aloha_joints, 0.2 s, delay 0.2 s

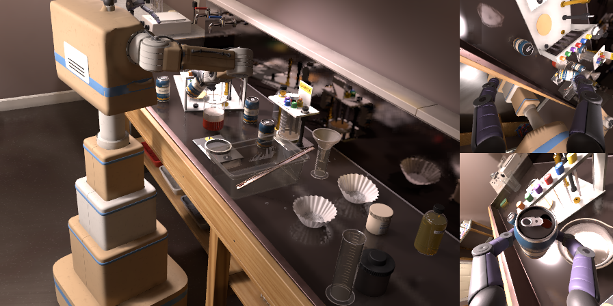R joints 85 26 -119 102 3 -15 -143, 452 26 215, 39 79 -48, 52 -62 -59, 57, tips 0 -38 146, 0 35 146. L joints 126 65 -115 77 -84 40 -128, 408 422 354, 17 -50 -85, 54 -67 50, 126, tips 0 74 146, 0 -74 147. Torso joints 629. Base. Camera -797 -1605 1059, 57 65 -50, 77 -63 7
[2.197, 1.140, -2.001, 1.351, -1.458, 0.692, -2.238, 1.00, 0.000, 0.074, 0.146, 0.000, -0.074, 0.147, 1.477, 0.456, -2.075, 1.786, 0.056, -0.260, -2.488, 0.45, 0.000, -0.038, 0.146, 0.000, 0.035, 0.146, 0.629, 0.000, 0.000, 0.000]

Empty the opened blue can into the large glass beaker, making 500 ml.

[2.197, 1.140, -2.001, 1.350, -1.458, 0.693, -2.238, 1.00, 0.000, 0.075, 0.146, 0.000, -0.074, 0.147, 1.347, 0.497, -2.038, 1.636, 0.168, -0.004, -2.412, 0.33, 0.000, -0.016, 0.141, 0.000, 0.003, 0.136, 0.629, 0.000, 0.000, 0.000]
